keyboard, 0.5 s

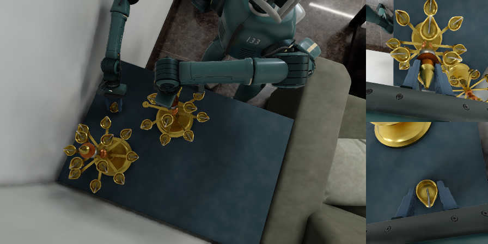R -314 1093 285, -10 76 -64, -99 0 16, 40. L -40 785 239, 0 100 0, -38 0 -92, 28. Base. Camera 1120, 0 98 20, 100 0 0

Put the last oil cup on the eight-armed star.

R> r11 q1 x40 L> e11 x28
